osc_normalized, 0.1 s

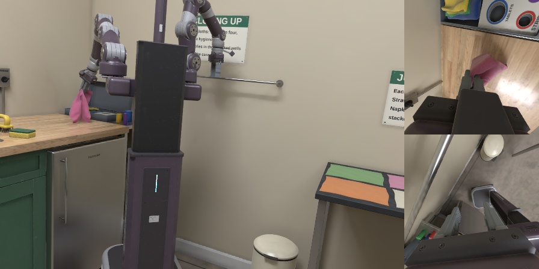R 172 -389 1272, 0 0 -100, -100 -1 0, 54. L 593 320 1105, 33 33 -89, -63 -62 -46, 9. Base. Camera -1600 330 1270, 92 -35 -18, -34 -94 9

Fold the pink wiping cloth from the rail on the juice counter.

[0.000, 0.000, 0.000, 0.000, 0.000, 0.000, -0.14, -0.008, 0.008, 0.001, 0.000, 0.000, 0.000, 0.91, 0.000, -0.001, -0.003]
